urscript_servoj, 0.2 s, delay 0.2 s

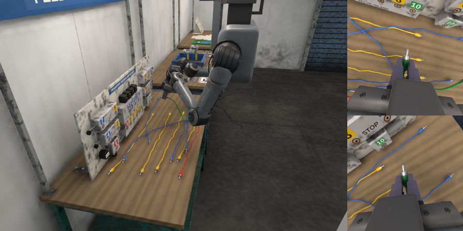R joints -6 32 -22 131 42 -95 15, 422 -305 215, 44 -19 -88, -41 -91 0, 14. L joints 16 -4 -49 105 -11 -97 63, 420 -107 218, 38 -16 -91, 0 -99 17, 14. Torso joints 591. Base. Camera 37 1250 871, 20 -85 -49, -97 -22 -2
servoj([-0.1053, 0.5595, -0.3760, 2.2782, 0.7255, -1.6641, 0.2673]) # right
rq_move(217) # right
servoj([0.2798, -0.0688, -0.8583, 1.8395, -0.1884, -1.7006, 1.0917]) # left
rq_move(217) # left
set_torso([0.591])
set_base([0.000, 0.000, 0.0000])

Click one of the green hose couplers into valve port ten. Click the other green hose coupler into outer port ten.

servoj([-0.0578, 0.0413, -0.0311, 2.0197, 0.5937, -1.5067, -0.4319]) # right
rq_move(255) # right
servoj([0.3614, -0.1146, -0.8262, 1.5798, -0.1792, -1.5207, 1.0681]) # left
rq_move(254) # left
set_base([0.000, 0.000, -0.0004])
